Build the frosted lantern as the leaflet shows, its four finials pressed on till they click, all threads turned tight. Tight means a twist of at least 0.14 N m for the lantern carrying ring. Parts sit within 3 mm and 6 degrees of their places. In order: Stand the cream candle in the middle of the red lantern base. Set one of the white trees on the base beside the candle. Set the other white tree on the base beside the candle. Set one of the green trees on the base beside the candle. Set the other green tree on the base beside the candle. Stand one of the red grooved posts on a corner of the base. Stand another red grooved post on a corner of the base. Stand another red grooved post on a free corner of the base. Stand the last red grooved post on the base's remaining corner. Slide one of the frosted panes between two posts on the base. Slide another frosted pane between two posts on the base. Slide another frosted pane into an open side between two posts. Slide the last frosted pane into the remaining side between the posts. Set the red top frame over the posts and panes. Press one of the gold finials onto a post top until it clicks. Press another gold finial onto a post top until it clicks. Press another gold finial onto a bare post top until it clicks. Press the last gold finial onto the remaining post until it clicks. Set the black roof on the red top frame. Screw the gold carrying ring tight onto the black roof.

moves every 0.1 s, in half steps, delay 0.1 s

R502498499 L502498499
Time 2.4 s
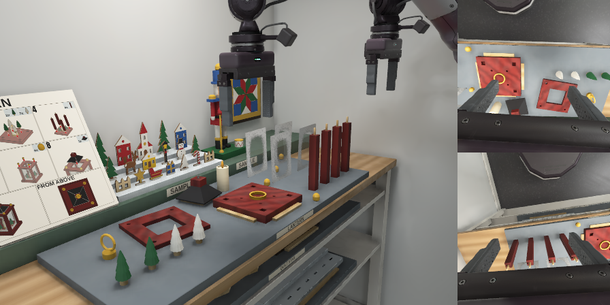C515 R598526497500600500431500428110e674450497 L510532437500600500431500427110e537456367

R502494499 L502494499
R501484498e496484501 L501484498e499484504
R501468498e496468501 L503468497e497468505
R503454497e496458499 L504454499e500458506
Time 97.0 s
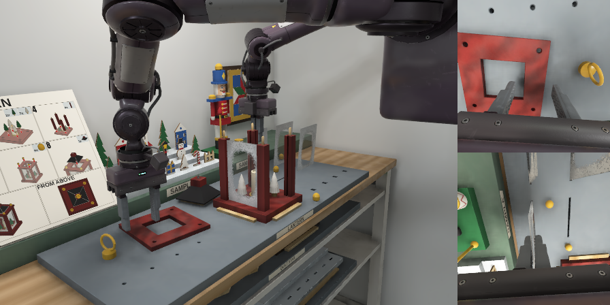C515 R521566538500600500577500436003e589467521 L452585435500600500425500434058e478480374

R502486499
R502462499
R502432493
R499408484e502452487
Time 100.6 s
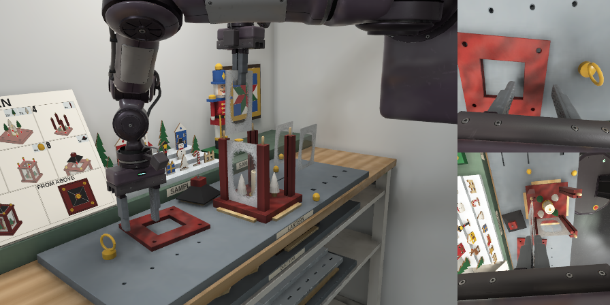C515 R507518485496600495576500435002e585436501 L452585435500600500425500434058e478480374

R506502505
R506504505
R504508501500502500500
R503510497
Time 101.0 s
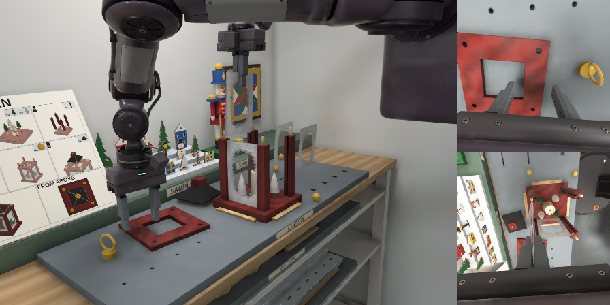C515 R507520485496600495576500435002e585437502 L452585435500600500425500434058e478480374

R501510496502500499500
hold
R504500499502500499500
hold
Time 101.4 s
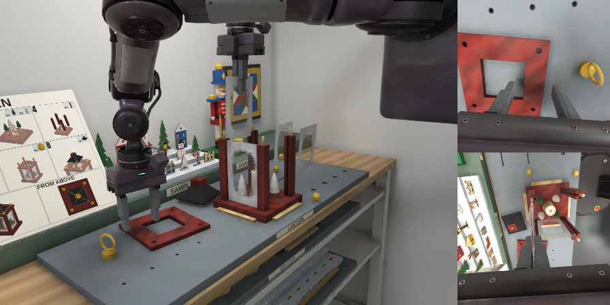C515 R507521485496600496576500435002e584437501 L452585435500600500425500434058e478480374

hold
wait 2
R502498499
hold
R504498499
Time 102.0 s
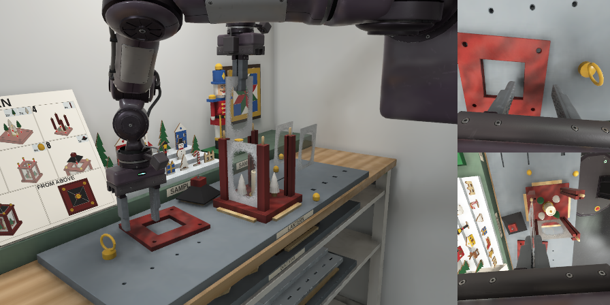C515 R507521485496600496576500435002e584437501 L452585435500600500425500434058e478480374

hold
hold
R501508496501500498500
R498518492505500496500
R498532492507500496500
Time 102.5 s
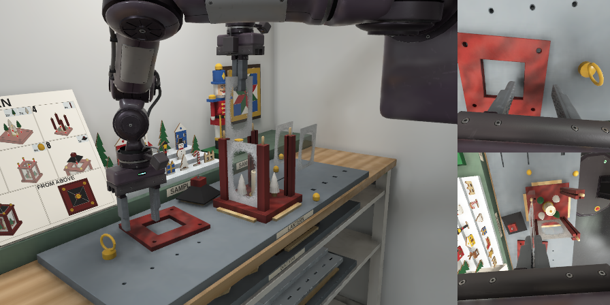C515 R507523484498600497576500435002e582438500 L452585435500600500425500434058e478480374

R499544496505500496500
R502562499e477528501
R504576501
R504584501
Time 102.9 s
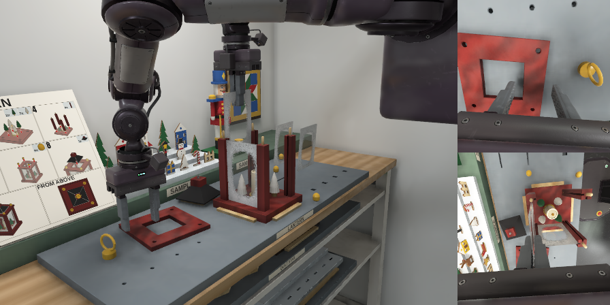C515 R506535483500600500576500435002e577443500 L452585435500600500425500434058e478480374

R504584499
R504574499
R502558499
R502542499
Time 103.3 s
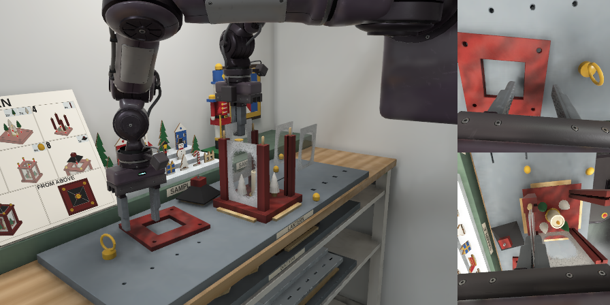C515 R506552483500600500576500435002e573453502 L452585435500600500425500434058e478480374

R504528499
R504514501e492506494
R504502501
hold
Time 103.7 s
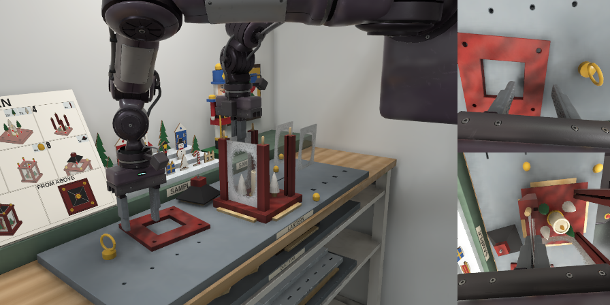C515 R506557483500600500576500435002e572454502 L452585435500600500425500434058e478480374

hold
R504500501500500500520
hold
hold
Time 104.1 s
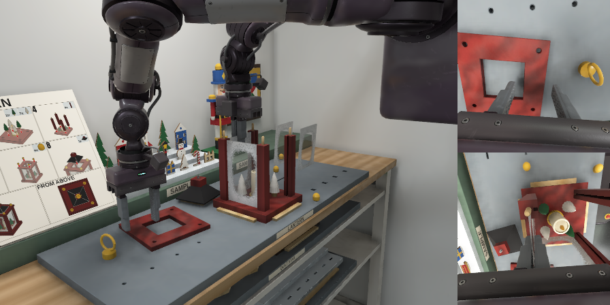C515 R506557483499600500576501435006e572454502 L452585435500600500425500434058e478480374

hold
hold
hold
R502494499
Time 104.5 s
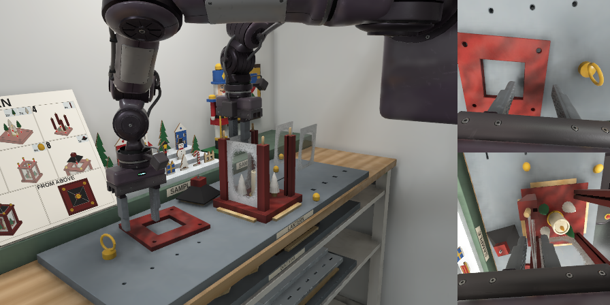C515 R506558483500600500576500435022e572454502 L452585435500600500425500434058e478480374

R502474499
R502450501500500500518
R505428503
R511418507
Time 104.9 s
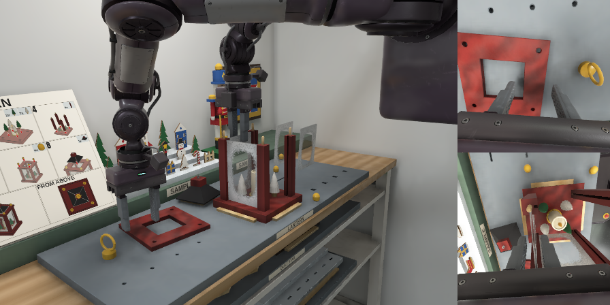C515 R506548484500600500576501435022e575449502 L452585435500600500425500434058e478480374

R528434529
R549460556e551472528
R566486578e560482540
R576502590e567494546
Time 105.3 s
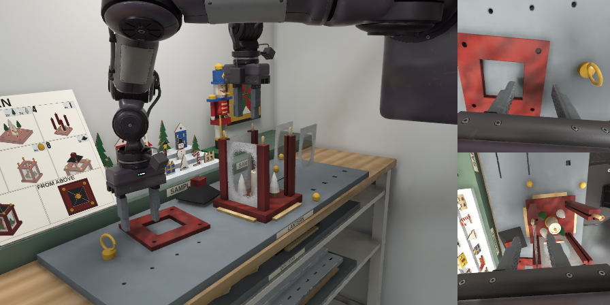C515 R515538494499600500576501435040e586443508 L452585435500600500425500434058e478480374

R581510592
R580510590e572518551
R581510592e571524547
R581512592500498500500e571528541
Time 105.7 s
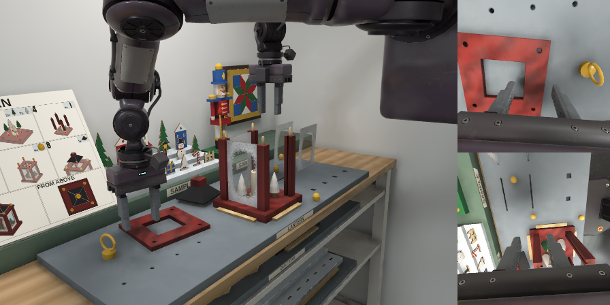C515 R532541515499600500576500435040e604445519 L452585435500600500425500434058e478480374

R581512592e569530533
R579512593
R579510593
R578512589
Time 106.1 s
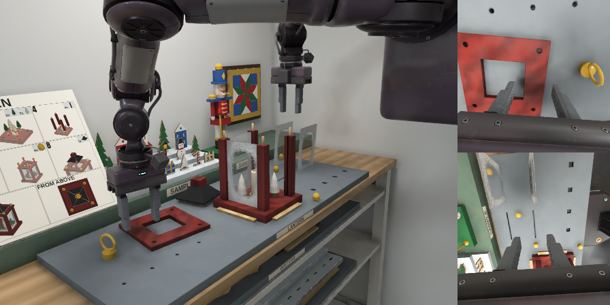C515 R549543536499600500577500436040e621450525 L452585435500600500425500434058e478480374

R568528578e538532515
R552546561e522540516
R532568536e503550518
R512580513e491558517
